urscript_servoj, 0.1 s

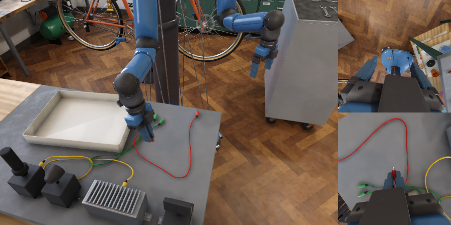R joints 45 7 97 13 -98 -65, 411 -474 935, 23 9 -97, 38 -92 0, 11. L joints -15 6 108 0 -113 15, 446 114 982, 0 0 -100, 0 -100 0, 94. Torso joints 806. Base. Camera 914 -737 1573, -59 43 -68, 61 79 -4
servoj([0.7835, 0.1158, 1.6898, 0.2309, -1.7059, -1.1356]) # right
rq_move(225) # right
servoj([-0.2691, 0.1025, 1.8770, 0.0003, -1.9796, 0.2693]) # left
rq_move(0) # left
set_torso([0.806])
set_base([0.000, 0.000, 0.0000])

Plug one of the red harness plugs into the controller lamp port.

servoj([0.8197, 0.1582, 1.6323, 0.2119, -1.6369, -0.9134]) # right
rq_move(255) # right
set_base([0.000, 0.000, 0.0001])
